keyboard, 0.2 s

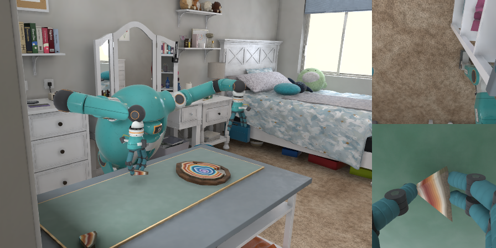R -195 511 1218, -1 100 -5, 45 5 89, 31, tips 0 -26 146, 12 22 146, -12 23 147. L 307 465 1785, 0 100 0, -70 0 -72, 126, tips 0 75 145, 12 -74 147, -12 -74 147. Base. Camera 575, 1 25 97, 100 -2 0

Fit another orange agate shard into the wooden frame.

R> d44 w31 k1 q2 x15
